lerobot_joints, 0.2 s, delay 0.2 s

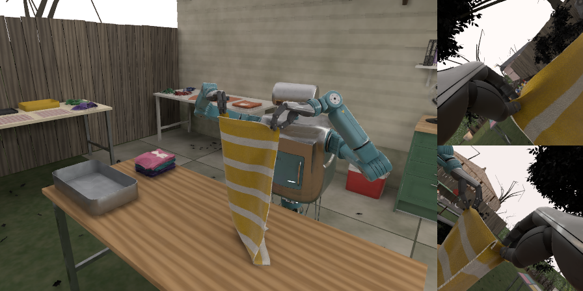R joints 122 63 -73 110 111 -37 4, 504 -139 1301, 43 57 -70, 42 55 72, 1, tips 17 42 122, 20 58 125, 4 58 125. L joints 101 41 -38 111 63 -77 33, 543 133 1299, 55 -32 -77, -67 39 -64, 0, tips 16 -41 123, 21 -56 125, 4 -56 125. Torso joints 245. Base. Camera 1411 583 1576, -73 -59 -34, -64 77 2
{"right_j1.pos": 122.4, "right_j2.pos": 62.6, "right_j3.pos": -72.7, "right_j4.pos": 109.5, "right_j5.pos": 110.7, "right_j6.pos": -37.2, "right_j7.pos": 3.7, "right_grip.pos": 1, "right_thumb_x.pos": 16.5, "right_thumb_y.pos": 41.8, "right_thumb_z.pos": 122.0, "right_index_x.pos": 20.4, "right_index_y.pos": 57.8, "right_index_z.pos": 125.1, "right_middle_x.pos": 4.0, "right_middle_y.pos": 57.6, "right_middle_z.pos": 124.5, "left_j1.pos": 101.2, "left_j2.pos": 40.6, "left_j3.pos": -38.1, "left_j4.pos": 111.3, "left_j5.pos": 63.5, "left_j6.pos": -76.7, "left_j7.pos": 33.5, "left_grip.pos": 0, "left_thumb_x.pos": 16.4, "left_thumb_y.pos": -41.5, "left_thumb_z.pos": 122.7, "left_index_x.pos": 21.4, "left_index_y.pos": -56.5, "left_index_z.pos": 125.4, "left_middle_x.pos": 3.7, "left_middle_y.pos": -55.7, "left_middle_z.pos": 124.5, "t1.pos": 245.1, "forward.pos": 0.0, "left.pos": 0.0, "turn_left.pos": 0.0}

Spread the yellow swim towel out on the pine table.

{"right_j1.pos": 129.2, "right_j2.pos": 56.5, "right_j3.pos": -70.4, "right_j4.pos": 98.5, "right_j5.pos": 113.6, "right_j6.pos": -42.3, "right_j7.pos": 3.4, "right_grip.pos": 0, "right_thumb_x.pos": 16.9, "right_thumb_y.pos": 49.5, "right_thumb_z.pos": 118.9, "right_index_x.pos": 20.1, "right_index_y.pos": 48.7, "right_index_z.pos": 121.8, "right_middle_x.pos": 4.3, "right_middle_y.pos": 54.4, "right_middle_z.pos": 123.2, "left_j1.pos": 110.6, "left_j2.pos": 37.9, "left_j3.pos": -35.9, "left_j4.pos": 105.7, "left_j5.pos": 64.9, "left_j6.pos": -78.4, "left_j7.pos": 32.8, "left_grip.pos": 0, "left_thumb_x.pos": 16.5, "left_thumb_y.pos": -52.0, "left_thumb_z.pos": 118.8, "left_index_x.pos": 20.5, "left_index_y.pos": -46.3, "left_index_z.pos": 121.3, "left_middle_x.pos": 3.9, "left_middle_y.pos": -52.8, "left_middle_z.pos": 123.2, "t1.pos": 244.8, "forward.pos": 0.0, "left.pos": 0.1, "turn_left.pos": 0.0}
